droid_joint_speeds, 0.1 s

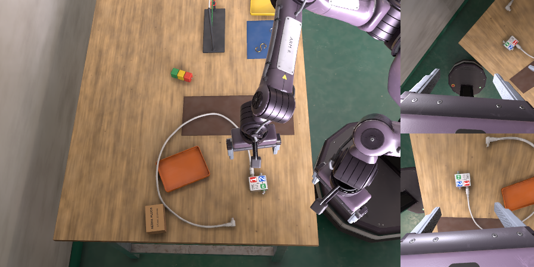R joints 126 29 -125 86 -77 32 82, 546 -198 932, 0 0 -100, 86 -52 0, 110. L joints 138 9 -121 85 -75 49 159, 497 42 1024, 0 0 -100, 0 -100 0, 110. Torso joints 602. Camera 846 140 2024, -18 -39 -90, -80 59 -10

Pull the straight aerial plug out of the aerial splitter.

[-0.06, 0.01, 0.00, 0.00, 0.04, -0.04, 0.01, 0.00, -0.08, 0.10, 0.07, 0.03, 0.09, -0.07, 0.06, 0.00, -0.001]
